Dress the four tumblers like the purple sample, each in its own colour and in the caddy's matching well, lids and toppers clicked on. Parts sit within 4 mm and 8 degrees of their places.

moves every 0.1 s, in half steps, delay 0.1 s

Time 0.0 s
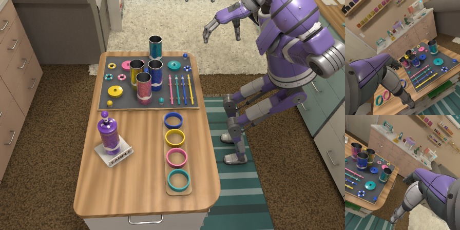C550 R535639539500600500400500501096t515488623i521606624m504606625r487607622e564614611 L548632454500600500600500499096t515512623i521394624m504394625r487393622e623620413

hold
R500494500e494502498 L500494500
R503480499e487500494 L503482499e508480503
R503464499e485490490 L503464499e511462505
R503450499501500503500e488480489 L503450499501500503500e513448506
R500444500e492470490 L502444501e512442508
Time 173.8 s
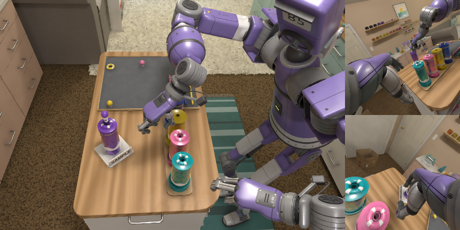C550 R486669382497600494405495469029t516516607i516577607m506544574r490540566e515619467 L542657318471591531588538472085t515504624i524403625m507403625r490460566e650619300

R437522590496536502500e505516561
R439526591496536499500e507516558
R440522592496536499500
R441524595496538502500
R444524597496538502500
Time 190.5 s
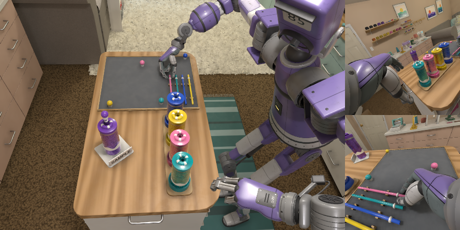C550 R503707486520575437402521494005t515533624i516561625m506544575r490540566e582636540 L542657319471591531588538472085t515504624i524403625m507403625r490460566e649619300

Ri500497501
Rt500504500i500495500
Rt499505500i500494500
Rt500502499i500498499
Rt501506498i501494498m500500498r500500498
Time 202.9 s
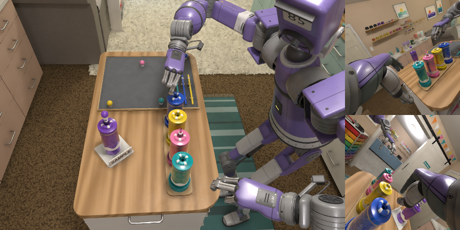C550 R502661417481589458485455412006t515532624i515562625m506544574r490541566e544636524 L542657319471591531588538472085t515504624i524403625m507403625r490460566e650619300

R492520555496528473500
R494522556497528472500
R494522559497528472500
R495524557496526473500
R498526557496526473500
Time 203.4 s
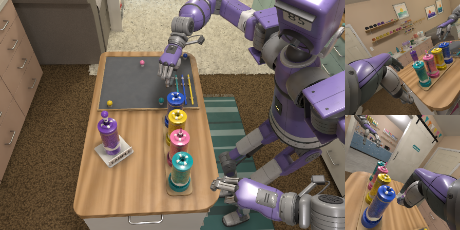C550 R501667431492591459456460420006t515532624i515562625m506544574r490541566e556635532 L542657319471591531588538472085t515504624i524403625m507403625r490460566e649619300

R499526559496528473500
R499526559496528473500
R500530560496528471500
R501532559496528471500
R503532560497528472500
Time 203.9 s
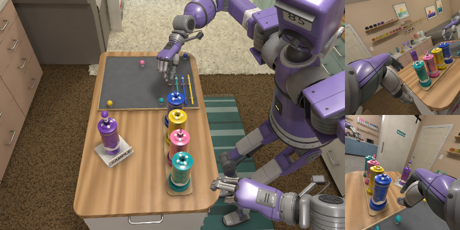C550 R502674446504589455429472436006t515532624i515562625m506544574r490541566e568634537 L542657319471591531588538472085t515504624i524403625m507403625r490460566e649619300

R506530559496526473500
R507532561496526473500
R507534558496526473500e537498510
R509536559497526472500e533500508
R510536560497528472500e534498506
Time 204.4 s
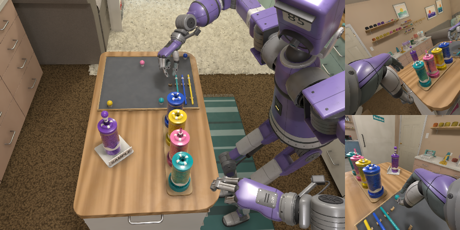C550 R504683462515585450411490456006t515532624i515562625m506544574r490541566e578632539 L542657319471591531589537472085t515504624i524403625m507403625r490460566e649619300

R512536561496528473500
R515540561496528471500
R515540561497528472500
R515540561497528472500
R516538554495524475500
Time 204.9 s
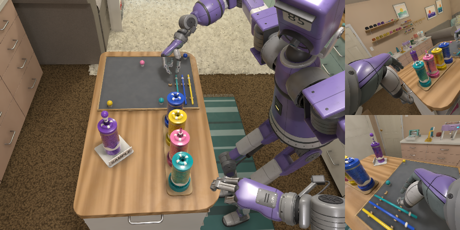C550 R508693477522579442403513481006t515532624i515562625m506544574r490541566e586630540 L542657319471591531588538472085t515504624i524403625m507403625r490460566e649619300

R517536550497522476500
R513528538498518482500
R510520528499514487500
R505510513
hold
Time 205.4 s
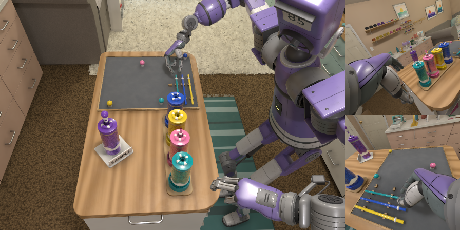C550 R511699486524574437404527495006t515532624i515562625m506544574r490541566e588629540 L542657319471591531588538472085t515504624i524403625m507403625r490460566e649619300

R500500500
hold
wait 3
R498518499
R498538499
R498544499
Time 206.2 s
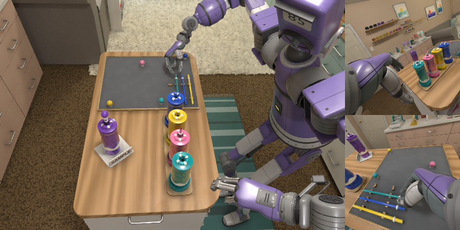C550 R511703486524574437404527494006t515532624i515562625m506544574r490541566e587630540 L542657318471591531588538472085t515504624i524403625m507403625r490460566e650619300

R500534500
R501520498501500498500
hold
Ri500501500
R502502501500500500500
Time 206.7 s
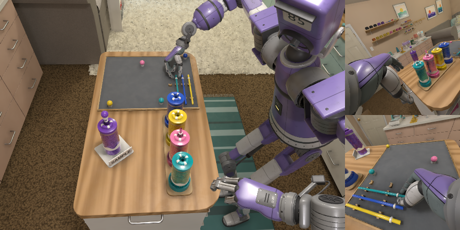C550 R511707486525574437404528494005t515532624i516561625m506544574r490541566e584631540 L542657318471591531588538472085t515504624i524403625m507403625r490460566e649619300

hold
Ri499502501
Rt500502501i499499501
Rt500504500i500497500
Rt500505500i500495500
Rt500505500i501495500
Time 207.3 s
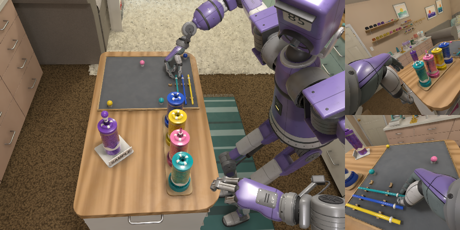C550 R511707486525574437404527494002t515535624i516558625m506544575r490541566e585631540 L542657318471591531588537472085t515504624i524403625m507403625r490460566e649619300

Rt500504500i501495500
Rt500503499i500497499m500499499r500500499
Rt501507497i501494497m500500497r500500497
Rt501505498i501496498m500500497
R500496500t500504499i500497499m500500497r500500497
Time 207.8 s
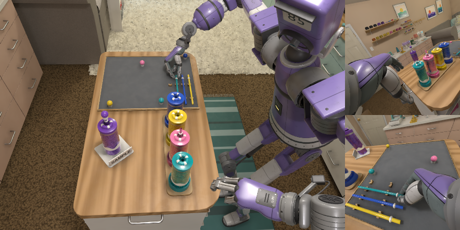C550 R511707486525574437404528494000t515537624i516556625m506544573r490541564e585631540 L542657319471591531588538472085t515504624i524403625m507403625r490460566e649619300

R500478500t500503499i500497499m500500497r500500497
R499456497m500500497
R496430488499496504500r500501498e523496501
R492412476501490510500
R489404463500486514500
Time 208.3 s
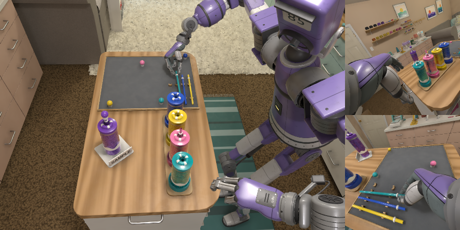C550 R510696484524574438404525493000t515536624i516556625m506544569r490541561e589629540 L542657319471591531588538472085t515504624i524403625m507403625r490460566e650619300

R486400452500482517500
R484402446501478520500t501505499i501496499m500500499
R484404438502476523500t501506499i501495499
R486414435503474524500t501507498i501495498m500500498r500500499
R486418431502474526500t501506498
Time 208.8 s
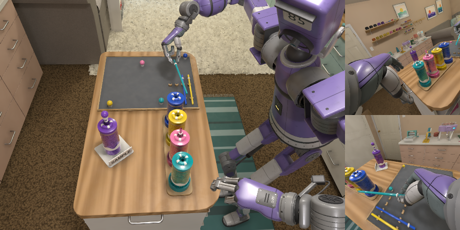C550 R507671471521580443404508475000t515537624i516556626m506544568r490542560e585630540 L542657319471591531588537472085t515504624i524403625m507403625r490460566e649619300

R486424428501472527500t501504499i500496499
R488432429501474527500
R490440428501472527500m500500501r500500501
R492446430501474527500
R494450431502474526500
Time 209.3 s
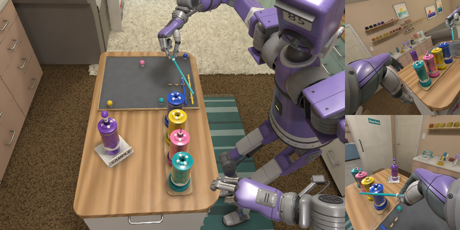C550 R503653453515585450414486452000t515536624i516556626m506544567r490542560e570631537 L542657319471591531588537472085t515504624i524403625m507403625r490460566e649619300

R494454431502472526500
R495456429501472527500
R496460430501474527500
R499462430501474527500e439494469
R499464430501472527500e442492468
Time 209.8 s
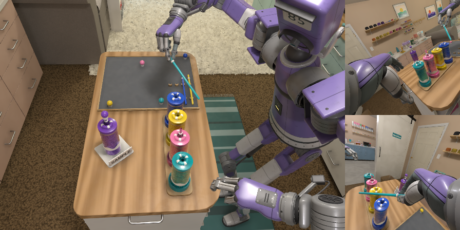C550 R502640432504589455436467431000t515536624i516556626m506544568r490542560e553631530 L542657319471591530589537472085t515504624i524403625m507403625r490460566e649619300

R500468432501472527500e444492465
R501470433502474526500
R505470431503474528500
R506472434501474527500
R506472434501474527500
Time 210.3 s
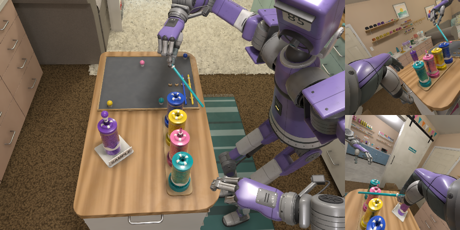C550 R502633416494590456462457418000t515536624i516556626m506544568r490542560e539629519 L542657319471591530588537472085t515504624i524403625m507403625r490460566e650619300

R506474434502472526500
R506476437502474526500
R508476435503472528500e460484449
R508478438503474528500
R511478437501474527500
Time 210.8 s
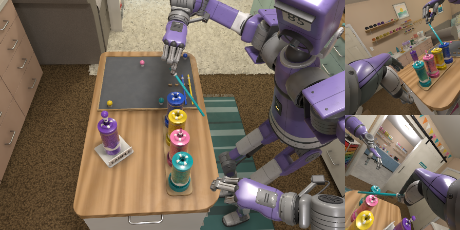C550 R504626398482588455497454411000t515536624i516556626m506544568r490542560e527626506 L542657319471591530588537472085t515504624i524403625m507403625r490460566e649619300

R511480437501472527500
R511480437502472526500
R510482439502474526500
R511484440501474527500t502505498
R512486443501474527500t502507498i501494498
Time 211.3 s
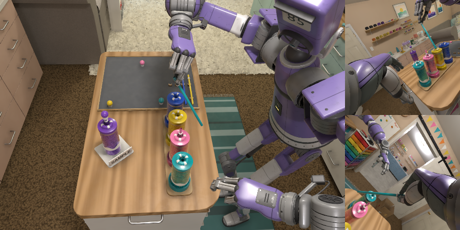C550 R506621381473583451530459414000t515537624i516556626m506544568r490542560e519624489 L542657318471591530588537472085t515504624i524403625m507403625r490460566e649619300

R513486441501474527500i501493498m500500499r500500499e483486440
R512488443502474526500t501508498m500500498r500500498e485486439
R512490443504474527500e488488439
R511492445503474528500m500500498r500501498e490488436
R512492443501472527500t501506498e494488438
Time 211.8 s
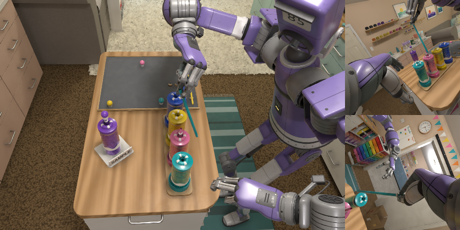C550 R509617365465576445559472424000t515537624i516556626m506544566r490542558e515621473 L542657319471591530588538472085t515504624i524403625m507403625r490460566e650619300

R511496445502474526500t501507498e495492439
R511496447501474527500i501492497
R510498449502476526500t501508498
R510498453502478523500t501507498i501494498
R507500464502482518500t501506498i500496498
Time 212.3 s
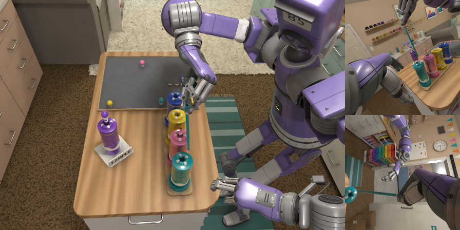C550 R512616352463570439578488439000t515537625i516555625m506544565r490543557e515619457 L542657319471591531588537472085t515504624i524403625m507403625r490460566e650619300

R505500479501488513500i500496499m500500501r500499501
R502500489t501505499m500500502r500499502
Ri501495499
R500500500500500500500m500500502r500500502
hold
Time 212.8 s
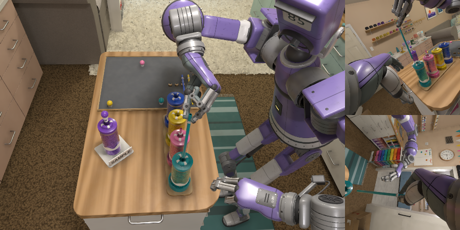C550 R513616348462567436583495445000t515537625i516556626m506544567r490542560e515619453 L542657319471591531588537472085t515504624i524403625m507403625r490460566e649619300

Rr499499500
hold
hold
Rr500499500
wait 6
R501522510
